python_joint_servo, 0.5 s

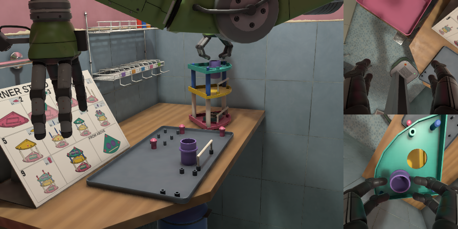R joints 22 26 53 27 48 -132 -27, 591 -409 261, 1 -1 -100, 61 79 0, 49, tips 18 -33 131, 18 32 131, -18 32 131, -18 -32 131. L joints 46 -36 94 58 115 154 -156, 330 451 270, 0 0 -100, 71 -70 0, 126, tips 18 74 147, 18 -74 147, -18 -74 147, -18 74 147. Torso joints 833. Base. Camera -141 731 409, 63 -73 -27, -77 -64 -4
right.servo_j([0.391, 0.445, 0.917, 0.476, 0.838, -2.303, -0.466])
right.gripper.move(0.049)
right.move_thumb(0.018, -0.033, 0.131)
right.move_index(0.018, 0.032, 0.131)
right.move_middle(-0.018, 0.032, 0.131)
right.move_ring(-0.018, -0.032, 0.131)
left.servo_j([0.799, -0.628, 1.634, 1.008, 2.000, 2.696, -2.717])
left.gripper.move(0.126)
left.move_thumb(0.018, 0.074, 0.147)
left.move_index(0.018, -0.074, 0.147)
left.move_middle(-0.018, -0.074, 0.147)
left.move_ring(-0.018, 0.074, 0.147)
torso.move(0.833)
base.move(0.000, 0.000, 0.000)

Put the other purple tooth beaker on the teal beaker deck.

right.servo_j([0.391, 0.461, 0.979, 0.432, 0.882, -2.369, -0.422])
right.move_middle(-0.018, 0.031, 0.131)
right.move_ring(-0.018, -0.031, 0.131)
